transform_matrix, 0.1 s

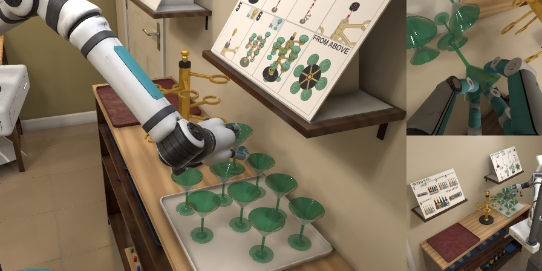R 680 -259 1115, 60 68 -42, 28 32 91, 6, tips 0 -2 143, 35 -11 146, 10 12 151, -8 12 150, -35 -11 147. Base. Camera 417 -1045 1587, 21 85 -49, 97 -23 4
matrix: -0.752 0.278 0.598 0.680 0.659 0.317 0.682 -0.259 0.000 0.907 -0.421 1.115; gripper: 0.006; thumb: 0.000 -0.002 0.143; index: 0.035 -0.011 0.146; middle: 0.010 0.012 0.151; ring: -0.008 0.012 0.150; little: -0.035 -0.011 0.147
base: 0.000 0.000 0.000

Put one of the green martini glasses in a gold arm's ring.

matrix: -0.796 0.249 0.552 0.698 0.605 0.339 0.720 -0.215 -0.008 0.907 -0.420 1.113; gripper: 0.000; thumb: 0.000 0.004 0.138; index: 0.035 -0.012 0.146; middle: 0.010 0.007 0.149; ring: -0.007 0.008 0.148; little: -0.035 -0.012 0.147
